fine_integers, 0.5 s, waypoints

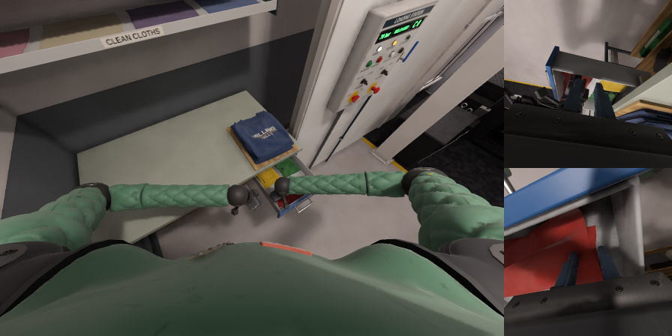R 500 -162 705, 5 -4 -100, -43 90 -5, 34. L 443 -29 856, 27 -43 -86, 85 53 0, 22. Base. Head 0 58. Camera 129 1 1665, 52 0 -85, 0 -100 0
50032,-16218,70478,-6927,30197,-715,3419,44304,-2903,85614,12904,23258,-3468,2200,0,0,0,-16,10127

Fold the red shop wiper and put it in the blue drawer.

50467,-16986,70144,-6896,30155,-913,2926,44305,-2931,85639,12910,23264,-3453,2200,8,-6,-4,-27,10104
